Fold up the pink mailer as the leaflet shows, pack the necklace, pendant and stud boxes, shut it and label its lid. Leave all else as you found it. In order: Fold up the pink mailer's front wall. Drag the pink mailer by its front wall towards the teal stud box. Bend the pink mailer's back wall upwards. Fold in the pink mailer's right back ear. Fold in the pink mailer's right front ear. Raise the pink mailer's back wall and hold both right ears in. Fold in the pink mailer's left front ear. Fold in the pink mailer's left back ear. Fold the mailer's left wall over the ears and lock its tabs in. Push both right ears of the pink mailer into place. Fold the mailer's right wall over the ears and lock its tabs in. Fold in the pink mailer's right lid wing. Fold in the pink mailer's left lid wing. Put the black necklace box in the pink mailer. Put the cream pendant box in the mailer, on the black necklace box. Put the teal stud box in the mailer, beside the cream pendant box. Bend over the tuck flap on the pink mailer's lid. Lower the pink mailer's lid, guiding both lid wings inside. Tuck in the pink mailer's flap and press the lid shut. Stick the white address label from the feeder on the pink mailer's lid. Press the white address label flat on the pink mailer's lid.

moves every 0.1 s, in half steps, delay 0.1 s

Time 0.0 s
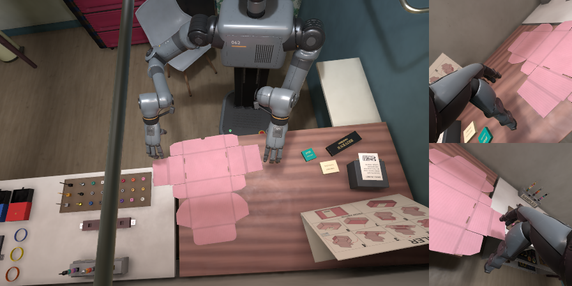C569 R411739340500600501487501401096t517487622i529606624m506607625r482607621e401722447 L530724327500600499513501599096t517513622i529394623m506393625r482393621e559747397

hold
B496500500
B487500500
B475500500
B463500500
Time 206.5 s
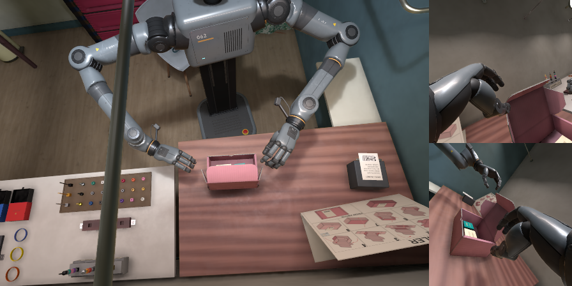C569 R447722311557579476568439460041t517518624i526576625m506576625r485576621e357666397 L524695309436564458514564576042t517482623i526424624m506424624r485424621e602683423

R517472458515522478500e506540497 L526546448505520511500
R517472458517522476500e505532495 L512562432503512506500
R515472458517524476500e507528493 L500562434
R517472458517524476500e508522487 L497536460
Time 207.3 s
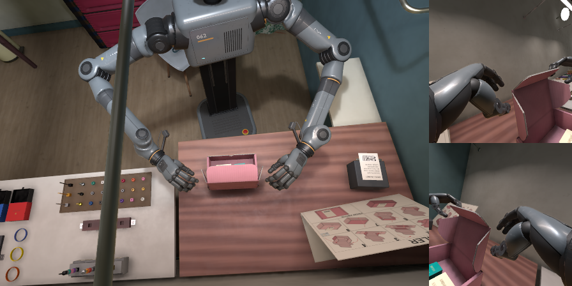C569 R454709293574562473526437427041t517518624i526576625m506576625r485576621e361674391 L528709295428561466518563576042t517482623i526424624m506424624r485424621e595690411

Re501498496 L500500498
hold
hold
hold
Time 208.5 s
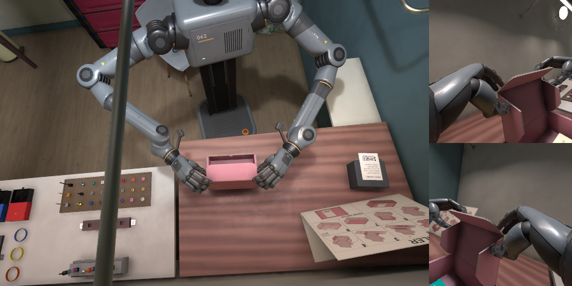C569 R467711294574561472524437426041t517518624i526576625m506576625r485576621e364670382 L516711296429561466518563575042t517482623i526424624m506424624r485424621e592694409

R501516508496500499500 L497516506496500500500
R503514522492500499500 L497514521492500501500
R503512538488500500500 L497512537488500500500
R502510546486500500500i500497500 L498510545484500500500i500502500
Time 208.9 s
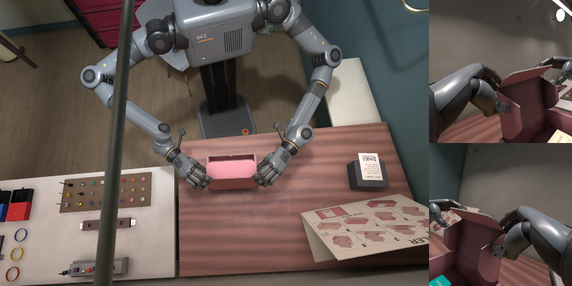C569 R467714297574559468524433430043t516518624i526578625m506576625r485576621e363675385 L515714299429559463518567572042t516482624i526422624m506424624r485424621e590699412

R501510544486500500500i500496500 L498510545484500500500
R500512536486500500500e503560556 L497512537486500500500i500503501
R502516530488498500500i500496500e510572561 L496516529488500500500
R501518528490498499500e520576564 L495518527490500499500i500504500
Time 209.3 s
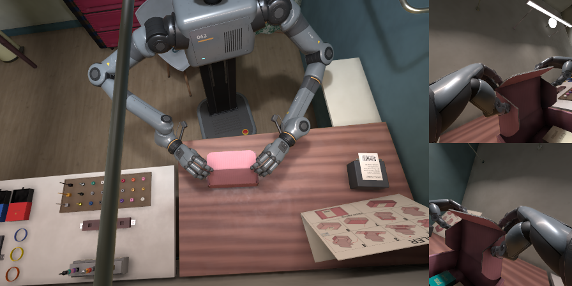C569 R467715306574555462523426437043t516517624i526578625m506576625r485576621e362685396 L515715308429555456518575564043t516483624i526423625m506424624r485424621e587707423

R501518526490500499500t502501499i500495499e526574565 L495518525492500499500
R502514514e519548542 L498512514494502499500t501499499
Re508518513 Li500504499
Rt501502500 Li500504500
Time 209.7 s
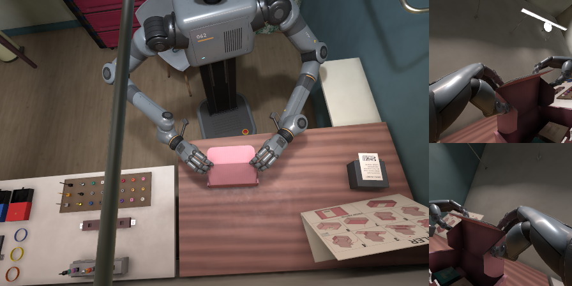C569 R467718310574553459523422442042t517517623i526575624m506576625r485576621e367699408 L515717312429552453518579559042t516483624i526424625m506424624r485424621e584712429

L498504498t502499500
R500504500
hold
R500506500i500497500 L500506500502500500500t501498500
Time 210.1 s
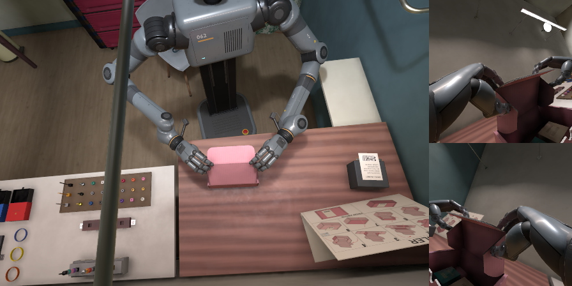C569 R467718310574553459523422442042t517517623i526576624m506576625r485576621e367699408 L515718312429552453519579559043t517483623i526424625m506424624r485424621e584712429

R501518508504500500500 L499516506504500500500
R502530516506502501500 L500530514506500499500i500504499
R502534520506502501500t500502501 L502536518508500501500
R502532518508498503500 L504532518510502499500
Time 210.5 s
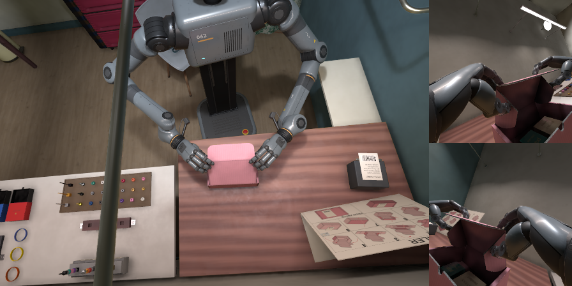C569 R467722313574554460523424440041t517518623i526575624m506576625r485576621e367700410 L515722314429554455519577561041t518482623i526426625m506424624r485424621e584712431

R498530514515492508500i500498501 L504528516515510492500t500499500
R493526509522484515500 L505524509520516485500i500501500
R491526505525480521500t500499500 L507524505526520483500i500500501
R490526503525480521500 L508524503526520481500i500499500
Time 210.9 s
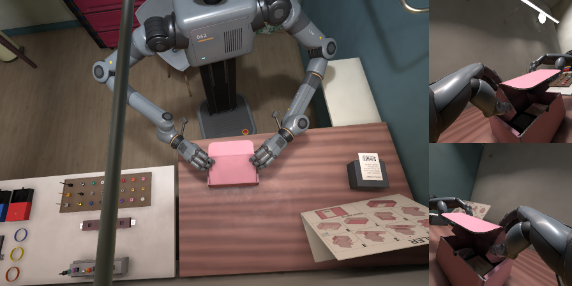C569 R466729316571566476537436432040t517519624i526575626m506576625r485576621e361684399 L516729318430566471532564570040t517482623i526426625m506424624r485424621e594701425

R490524501523480519500 L510522501524520483500t499500500e529428444
R490520501520478518500t500499499i500498499 L508518501522522485500e515438444
R492520497520478518500 L506518499520524485500i500499500
R492520497518480516500i500499499 L508516497518522486500t500501500
